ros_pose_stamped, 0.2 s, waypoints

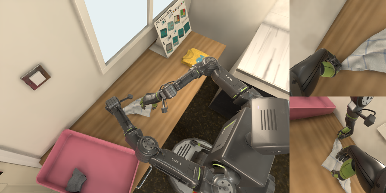R 517 30 75, 0 0 -100, 87 50 0, 41, tips 15 19 125, 21 75 126, 4 75 126, -12 75 121, -28 77 109. L 671 149 30, -25 8 -96, -87 42 26, 0, tips 12 -47 122, 21 -53 125, 4 -54 125, -12 -48 122, -28 -50 109. Base. Camera 275 387 980, 30 -39 -87, -80 -60 -1
right_pose: {position: {x: 0.5173, y: 0.0299, z: 0.0750}, orientation: {x: -0.499, y: -0.867, z: 0.001, w: 0.001}}
right_gripper: {position: 0.0414}
right_thumb: {thumb_x: 0.0149, thumb_y: 0.0189, thumb_z: 0.1246}
right_index: {index_x: 0.0210, index_y: 0.0752, index_z: 0.1257}
right_middle: {middle_x: 0.0039, middle_y: 0.0753, middle_z: 0.1256}
right_ring: {ring_x: -0.0124, ring_y: 0.0753, ring_z: 0.1214}
right_little: {little_x: -0.0279, little_y: 0.0771, little_z: 0.1095}
left_pose: {position: {x: 0.6713, y: 0.1493, z: 0.0304}, orientation: {x: 0.531, y: -0.837, z: -0.103, w: 0.084}}
left_gripper: {position: 0.0000}
left_thumb: {thumb_x: 0.0122, thumb_y: -0.0473, thumb_z: 0.1217}
left_index: {index_x: 0.0208, index_y: -0.0534, index_z: 0.1253}
left_middle: {middle_x: 0.0039, middle_y: -0.0539, middle_z: 0.1251}
left_ring: {ring_x: -0.0123, ring_y: -0.0480, ring_z: 0.1217}
left_little: {little_x: -0.0280, little_y: -0.0502, little_z: 0.1093}
base: {forward: 0.0000, left: 0.0000, turn_left: 0.000}

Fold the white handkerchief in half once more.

right_pose: {position: {x: 0.5179, y: 0.0301, z: 0.0624}, orientation: {x: -0.499, y: -0.867, z: -0.001, w: 0.000}}
right_gripper: {position: 0.0415}
right_thumb: {thumb_x: 0.0151, thumb_y: 0.0186, thumb_z: 0.1246}
right_index: {index_x: 0.0209, index_y: 0.0755, index_z: 0.1256}
right_middle: {middle_x: 0.0040, middle_y: 0.0757, middle_z: 0.1255}
right_ring: {ring_x: -0.0123, ring_y: 0.0754, ring_z: 0.1214}
right_little: {little_x: -0.0278, little_y: 0.0773, little_z: 0.1095}
left_pose: {position: {x: 0.6713, y: 0.1489, z: 0.0305}, orientation: {x: 0.531, y: -0.837, z: -0.103, w: 0.083}}
left_thumb: {thumb_x: 0.0158, thumb_y: -0.0534, thumb_z: 0.1196}
left_index: {index_x: 0.0201, index_y: -0.0462, index_z: 0.1224}
left_middle: {middle_x: 0.0043, middle_y: -0.0495, middle_z: 0.1230}
left_little: {little_x: -0.0279, little_y: -0.0502, little_z: 0.1094}
base: {forward: -0.0001, left: 0.0002, turn_left: 0.000}
